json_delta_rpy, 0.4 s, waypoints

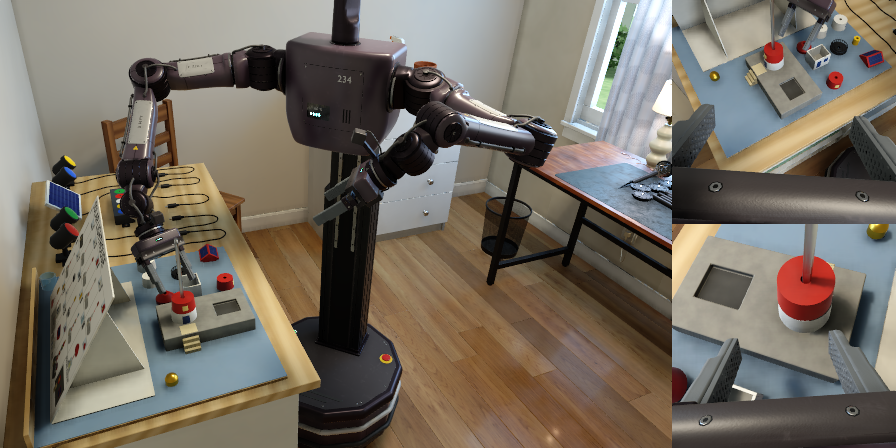R 543 -226 101, 27 64 -72, 92 -38 1, 71. L 491 128 364, 17 -75 -63, -98 -19 -4, 110. Base. Camera 1403 462 879, -82 -28 -50, -35 94 5

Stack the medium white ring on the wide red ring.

{"right": {"position": {"x": -84.3, "y": -31.5, "z": -10.0}, "rotation": {"roll": 0.1, "pitch": 0.2, "yaw": -0.3}}, "left": {"position": {"x": 0.0, "y": -0.3, "z": -0.1}, "rotation": {"roll": 0.0, "pitch": -0.1, "yaw": 0.0}}, "base": {"forward": 0.3, "left": 0.4, "turn_left": 0.0}}
